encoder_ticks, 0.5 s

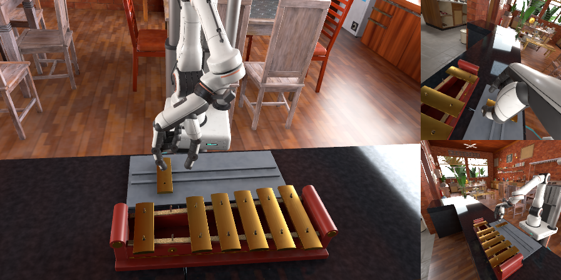R joints -15 -8 119 -66 76 101, 553 -19 143, 32 4 -95, 13 -99 0, 27, tips 21 33 176, 21 100 178, 9 63 102, -14 58 91, -31 56 82. Torso joints 347. Base. Camera 1158 18 711, -78 7 -62, 2 100 8
1878,1956,3401,1300,2912,3194,27,21,33,176,21,100,178,9,63,102,-14,58,91,-31,56,82,347,0,0,2048

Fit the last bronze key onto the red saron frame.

1911,1845,3606,1297,2815,3278,26,21,33,176,21,99,178,9,62,105,-14,57,94,-30,56,84,347,0,0,2048
